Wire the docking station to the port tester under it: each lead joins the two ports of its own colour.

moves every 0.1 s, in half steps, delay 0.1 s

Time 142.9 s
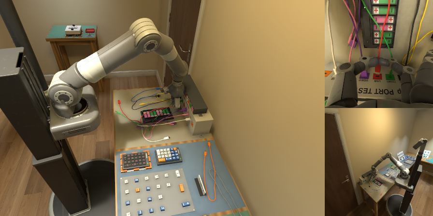C543 R534710486500600500478500598000t500489659i530624657m500508661r470627655e490574429

R497500501
hold
hold
hold
R483500497e498496492
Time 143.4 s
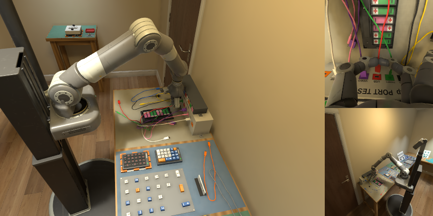C543 R534710486500600500478500598000t500489659i530624657m500508661r470627655e490573429

R464498494500496500500
R451482491500474500500
R447464490502452501500
R447452490502434501500
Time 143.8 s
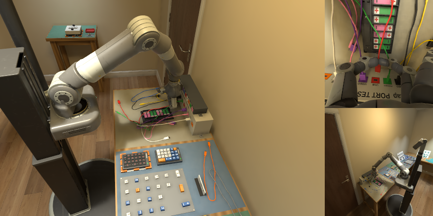C543 R527709485500600500470500595000t500489659i530624657m500508661r470627655e488570427

R447446490501424503500
R446442492501420503500
R445442494501420503500
R444442491500420504500
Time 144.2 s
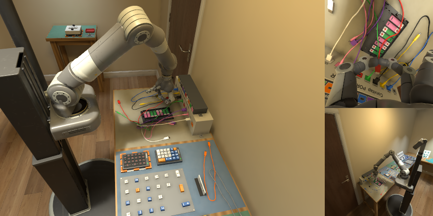C543 R515697483499600501424499565000t500489659i530624657m500508661r470627655e481560418

R444442491500420504500
R441444496501422503500
R435452502501430503500e474476474
R419476520498456503500
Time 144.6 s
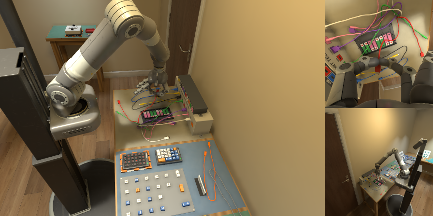C543 R502684481498600501400498508000t500489659i530624657m500508661r470627655e474552411

R408500537
R402510547499498502500
R401510548
R403510545
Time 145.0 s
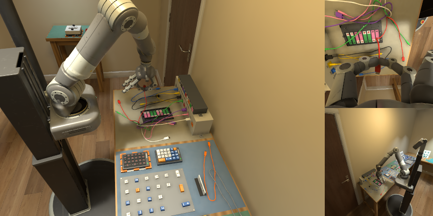C543 R483682488497600499401497488000t500489659i530624657m500508661r470627655e469549415

R406514544
R413522552
R422534560
R441550567
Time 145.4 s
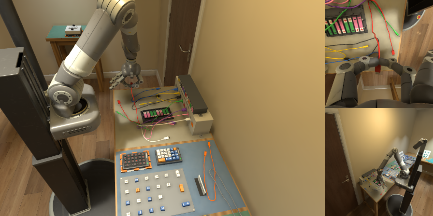C543 R459686500497600499401497488000t500489659i530624657m500508661r470627655e467550431

R456560574502500501500
R461564577
R464566572
R477570547
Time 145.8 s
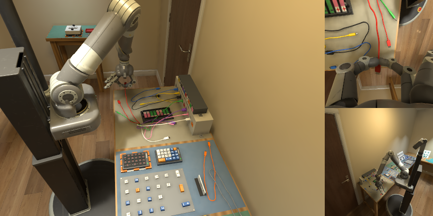C543 R450698514496600499401496489000t500489659i530624657m500508661r470627655e470559447

R490570520
R500564504e515542533
R502558501
R502556501
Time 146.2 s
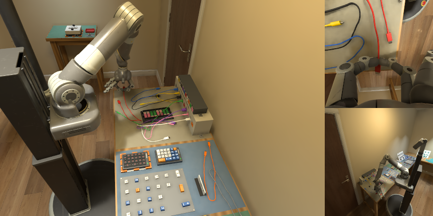C543 R446714520496600499401496488000t500489659i530624657m500508661r470627655e472570460

R498552499
R499540497
R501526498
R503512499
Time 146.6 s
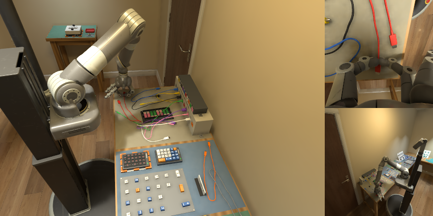C543 R446725520496600499401496488000t500489659i530624657m500508661r470627655e473577466

hold
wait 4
R500498500
hold
hold
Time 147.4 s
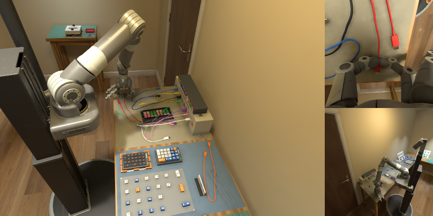C543 R446726520496600499401496488000t500489659i530624657m500508661r470627655e473578467

hold
Rt500493499i500501499m500508498r500498502
Rt500490499m500512498
Rt500489500m500514499
Rt500494500m500507501
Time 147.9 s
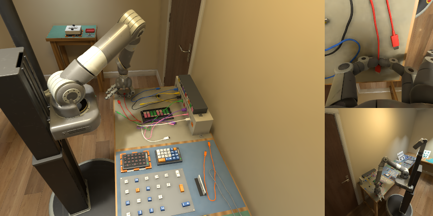C543 R446726520496600499401496488003t500485657i530624658m500512659r470625656e473578467

Rt500499500m500500501
hold
hold
Rt500501500m500499500
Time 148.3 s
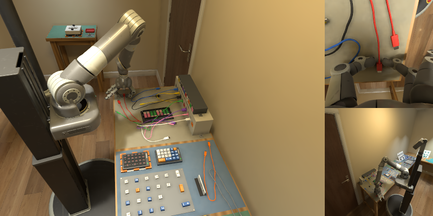C543 R446726520496600499401496488015t500480657i530624658m500518660r470625657e473578466

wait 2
R500478500t500501500i500501499m500498499
R500456500t500506497i500498501m500490495r500495504
R501438498t500502499i500501499m500496498r500499500
R499430497t500507497i500499501m500490495r500495504
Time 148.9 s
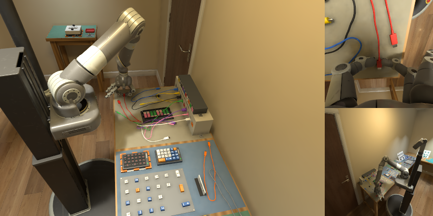C543 R446721521496600500401496488009t500482657i530622659m500514658r470624658e472575464

R498424499t500500501i500504496m500500502r500502498
R499428502t500499502i500504496m500505504r500503498
R498454503i500505496
R497482505m500504502
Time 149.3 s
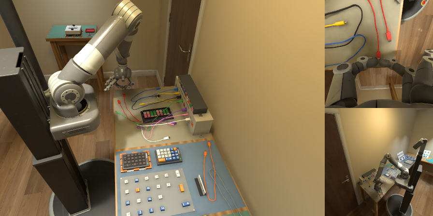C543 R446705520497600500401497488003t500485656i530620661m500511658r470623658e470565456

R500496504
Ri500501499
hold
hold
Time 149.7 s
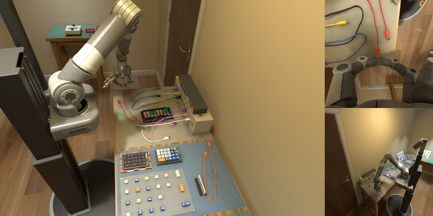C543 R446703521496600499401496488008t500483658i530625657m500515660r470625657e469564455

hold
R498520499500494507500
R498544499500488512500
R502566501498490511500
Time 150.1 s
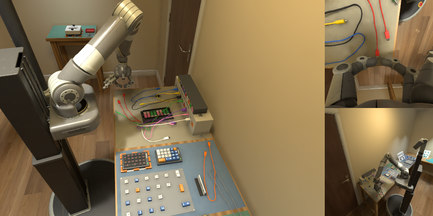C543 R446706521493600499401493485008t500483658i530625657m500515660r470625657e471565455

R500580500500494507500e533566526
R498580499
R501568498
R500546500500500500500
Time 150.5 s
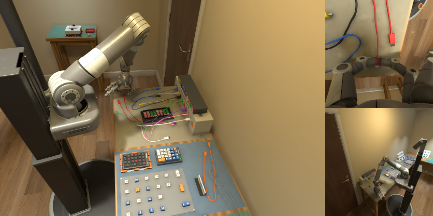C543 R446724521488599498402488481008t500483658i530625657m500515660r470625657e478581462

R500526500
R501512498
Rt500499501
Rt500498502
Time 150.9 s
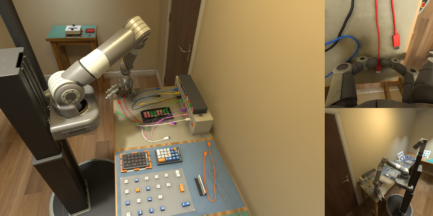C543 R446728521488599498402488481007t500484656i530625657m500515660r470625657e478583464

hold
Rt500497503
hold
Rt500501503m500496500
Rt500503502m500495500
Rm500495500
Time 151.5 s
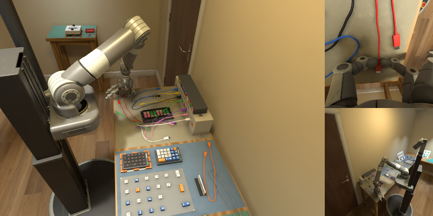C543 R446728521489599498402489481004t500485657i530625657m500513660r470625657e478583464

Rt500503501m500495500
Rt500503501
Rt500498501m500499500
R497502498t500502499i500498502m500494496r500498501
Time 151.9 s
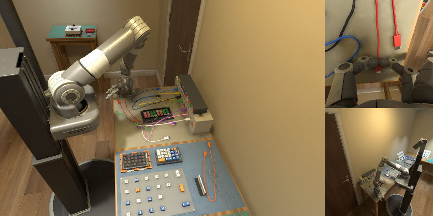C543 R446727521489599498402489481000t500487657i530625657m500509661r470625657e478583464

R497494498i500496504r500497502
R497482498r500496504
R498462499i500498502r500496503
R501444498t500503499i500499501m500494497r500495504
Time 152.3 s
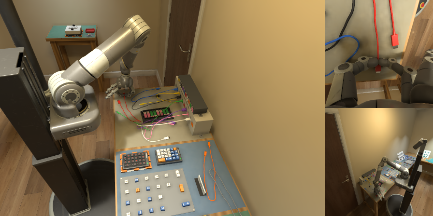C543 R446725521488599498402488481000t500487657i530621660m500508660r470621660e478582463

R503426495500502500500t500504498i500499501r500496503
R507416488500508500500i500498501m500493496r500497502
R519418467500522500500t500505498i500498501m500492496
R530422448500536500500t500505497i500499501m500491495r500498502
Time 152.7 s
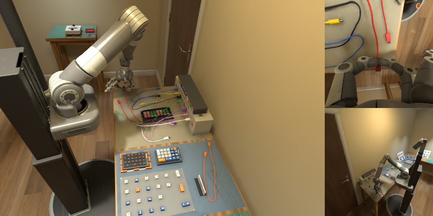C543 R447708519489599499402489486000t500487657i530619662m500508660r470616664e476571455

R534424439500542500500t500506497i500495504m500490494r500498502
R535424437498542499500m500489494
R540430437497542501500t500507496i500498501m500489493r500498502
R550438439497542501500i500499501m500488493r500498501
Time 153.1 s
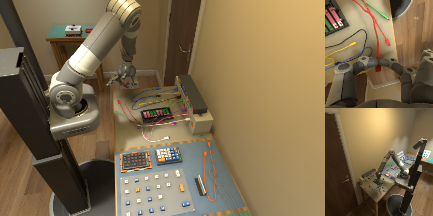C543 R455691506490599503402490517000t500487658i530615665m500508660r470614666e471555436

R568460441497542501500t500508496i500497502m500487492r500499500e478468430
R582480445498542499500t500508495i500497502r500501499e491484443
R590488448498542499500t500509495i500499501m500486491r500498501e495490452
R590488448498542499500i500498501m500485491e495490459
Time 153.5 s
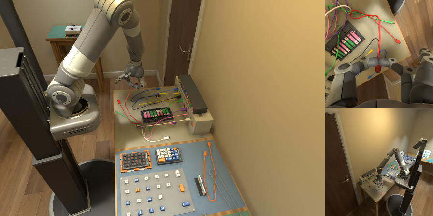C543 R471683494492600505413490548000t500487658i530612667m500508660r470613666e465547420

R588488447498542499500t500510494i500499501m500484490r500496502e494492465
R589492452498542499500i500500499m500483489r500498502
R588512473498542499500t500511494i500499500r500498501
R586538495498542499500t500511493m500482488r500498501
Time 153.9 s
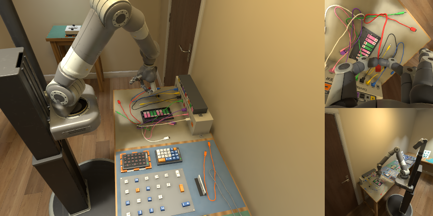C543 R491681483494600507433491574000t500487658i530612667m500507660r470610668e465545412

R584554513498542499500t500512493i500496502m500481487r500498501
R580560522498542499500
R579562524499542497500i500497502m500480486r500499501
R578560523498538496500t500513492i500498502m500479486r500498501
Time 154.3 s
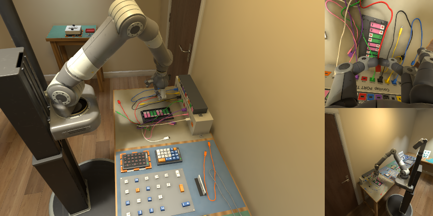C543 R510693486496600507461492592000t500487658i530608669m500508660r470608669e476555417

R576552508499526497500
R571544493499514497500t500514491i500497502m500477484r500498501
R560538484501506498500
R548534488t500515490m500476483r500498501
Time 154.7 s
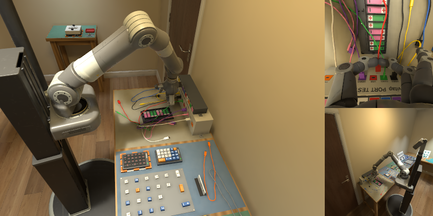C543 R526704487498600507478493597000t500488658i530605671m500508661r470605671e486566423

R534530495
R521526501t500516490i500498501m500475482r500498502
R511514502499500497500
Rt500517489i500497501m500473480r500497502
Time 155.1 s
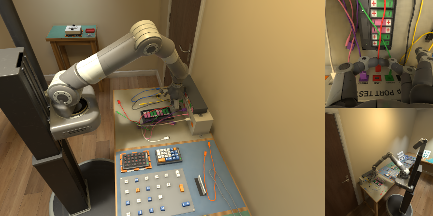C543 R533711486498600507478493597000t500488658i530604672m500508661r470604672e491573423

hold
R500500500t500518488i500498501m500472479r500499500
Ri500498501m500471478r500498500
hold
Rt500518487i500514491m500471477r500515491
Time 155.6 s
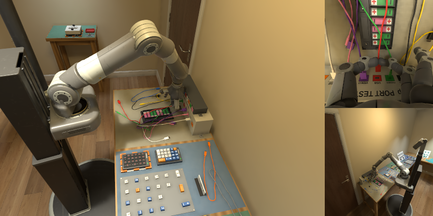C543 R533711486499600507478493597000t500488658i530601673m500508661r470601673e491574424

Ri500519488r500519488
Ri500518487r500519487
Ri500512491r500514489
Ri500508493
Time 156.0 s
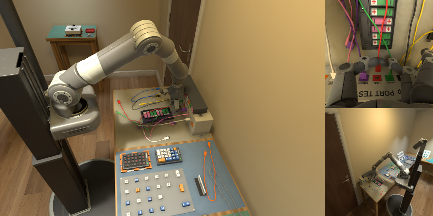C543 R533711486499600507478493597000t500488658i530617663m500508661r470617663e491574424

Ri500505496
Ri500504497
hold
hold
hold
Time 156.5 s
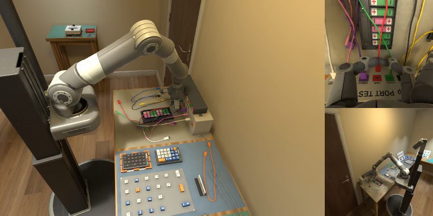C543 R533711486499600507478493597000t500488658i530627655m500508661r470626656e491574424

R514504504499502497500
R527508505496502495500
R529508507496502495500
R525508506498502496500
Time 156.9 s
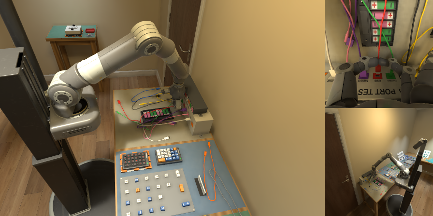C543 R537712487501600505479495598000t500488658i530627655m500508661r470626656e491575426

R517506503
R511506502
R509506501
R507506500
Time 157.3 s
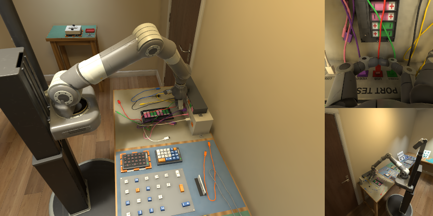C543 R540713488502600505480496598000t500488658i530627655m500508661r470626656e492577428

R504504500
hold
R504502500498502499500r500502498
Rr500502497
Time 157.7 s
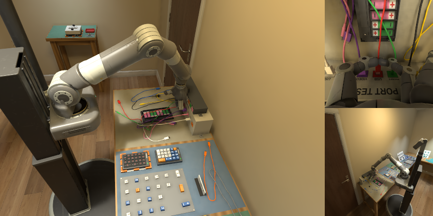C543 R541714488502600505479496598000t500488658i530627655m500508661r470627655e493578428

R503500499
Rr500499500
Rr500501500
R507500500
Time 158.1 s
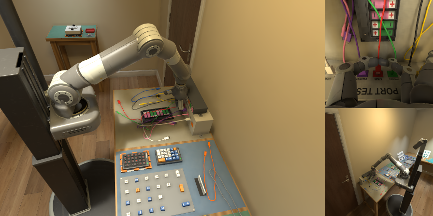C543 R541714488503600505480496598000t500488658i530627655m500508661r470626655e493578428

R509500501
Rr500497503
Rr500495505
Rr500492507
hold
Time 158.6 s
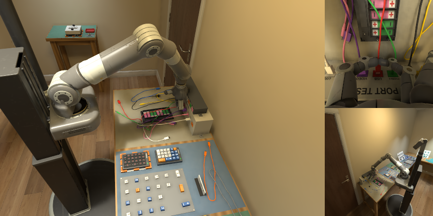C543 R541714488503600504480496598000t500488658i530627655m500507661r470628654e493578429

Rr500495504
Rr500496503
hold
R508496498
R510490499
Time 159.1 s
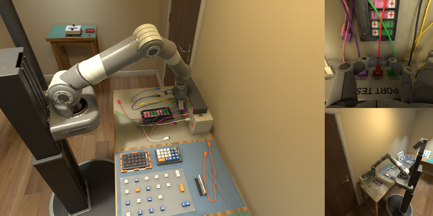C543 R541714488503600505480496598000t500488658i530627655m500507661r470624657e493578428

R511486502r500503498
R511484502r500504497
R512488503500496496500
R512492503502494494500
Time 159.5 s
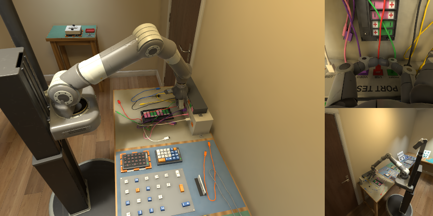C543 R541712488502600504480496598000t500488659i530627655m500508661r470626656e493578428

R510492504503492492500
R508492505503490492500
R515492507502492494500
R521492508502496494500
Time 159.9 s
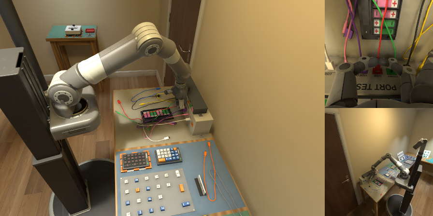C543 R542712488505600505475496597000t500488659i530627655m500508661r470626656e492577428

R528490508
R528490508
R529490507
hold
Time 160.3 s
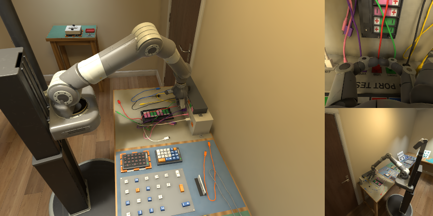C543 R543712488505600505473497596000t500488659i530627655m500507661r470626656e492577428

hold
R519494503502498497500t500495499i500498502m500508499r500499501
R511496502501500498500t500494498m500510498
R503494499500500500500t500493498m500511498
R489492498m500506500
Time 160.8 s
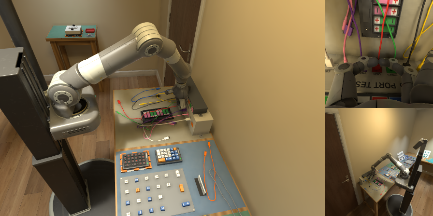C543 R543711488506600505474496596002t500485658i530625656m500511659r470626656e492577428

R483472497t500496500m500500501
R474452496t500500501e481464481
R448454493499496502500t500502501e472454480
R420470492499488502500m500499500
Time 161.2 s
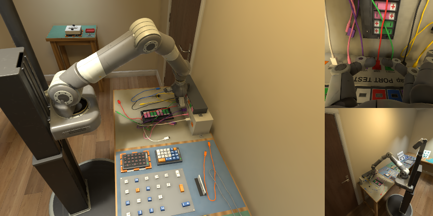C543 R540706488506600505473496596012t500480657i530625657m500516660r470625656e489572426

R401484504499470502500
R394494514499452502500
R392502517498442503500
R391502519498438503500
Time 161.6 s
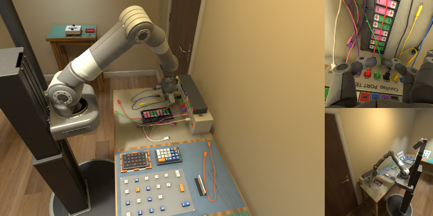C543 R519701488504600506453497588009t500483658i530625657m500515660r470625656e482562424

R393502520498438503500
R393502520498438503500
R393502520498438503500
R393502520499438502500
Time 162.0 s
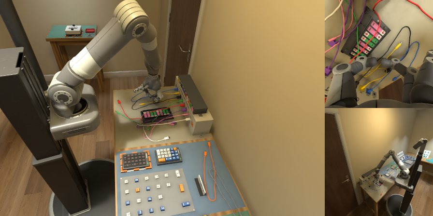C543 R495702492500600505417497556009t500483658i530625657m500515660r470625656e478558426

R393502520499438502500
R392502522498440503500
R392502522496440502500
R393502520497440501500e488504537
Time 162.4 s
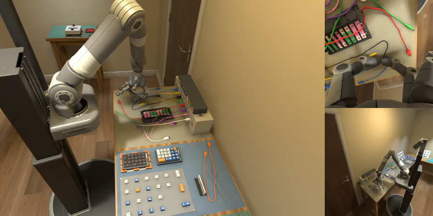C543 R471702496497600503401497510009t500483658i530625657m500515660r470625656e474556432

R396502519498442499500e489504540
R404502517497446501500e487504544
R426500512499458502500
R452500508499474502500
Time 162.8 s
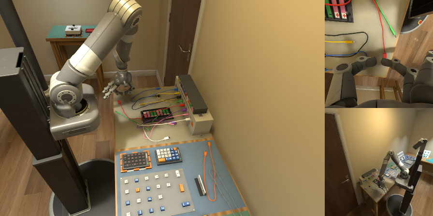C543 R448703500497600499406497466009t500483658i530625657m500515660r470625656e470557442

R478500505500486500500
hold
R500500500
hold
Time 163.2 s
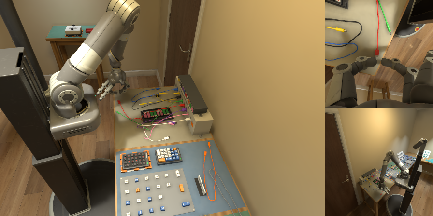C543 R441703501498600499412497453009t500483658i530625657m500515660r470625656e469557445

hold
hold
R502522501498502503500
R503546502497502508500
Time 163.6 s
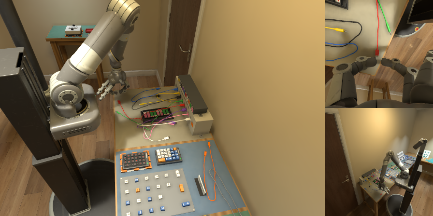C543 R441703501497600499411497454009t500483658i530625657m500515660r470625656e469557445

R503568502498502506500
R503578499
R500576500500500500500
R498566499
